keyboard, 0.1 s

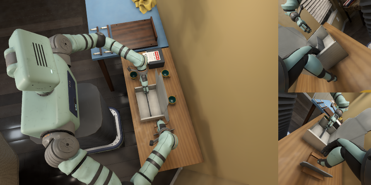R 115 1026 160, -2 100 -4, -6 4 100, 18, tips 12 24 104, 18 55 105, 3 54 105. L 31 1089 443, 3 100 -8, -34 8 94, 70, tips 13 2 105, 18 -81 106, 3 -81 105. Base. Camera 1127, 0 94 35, 100 0 0

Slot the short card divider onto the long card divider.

R> d4 f3 s6 i1 q3
